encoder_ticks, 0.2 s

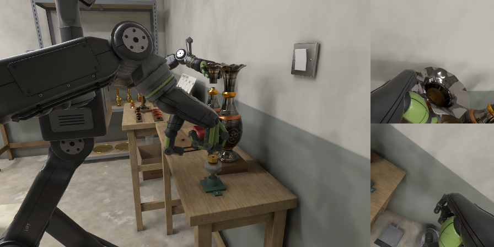R joints 98 116 -77 141 -97 75 -145, 286 -410 241, 0 0 -100, 99 -17 0, 26, tips 17 18 106, 16 76 108, 6 44 74, -10 40 66, -21 39 59. L joints 59 61 -38 92 107 -55 40, 555 234 323, 0 -87 -49, -100 0 1, 35, tips 14 -21 124, 24 -71 125, 6 -71 125, -10 -42 56, -22 -42 51. Torso joints 448. Base. Camera 178 -793 429, 22 93 -30, 97 -23 -2
3168,3373,1169,3648,940,2900,399,26,17,18,106,16,76,108,6,44,74,-10,40,66,-21,39,59,2723,2738,1611,3091,3261,1428,2501,35,14,-21,124,24,-71,125,6,-71,125,-10,-42,56,-22,-42,51,448,0,0,2048

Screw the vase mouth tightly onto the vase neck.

3168,3372,1169,3648,940,2900,400,26,16,18,106,16,76,108,6,44,74,-10,40,66,-21,39,59,2711,2745,1600,3143,3228,1455,2545,20,15,-38,120,23,-62,123,6,-61,122,-11,-43,56,-21,-41,51,448,0,0,2048
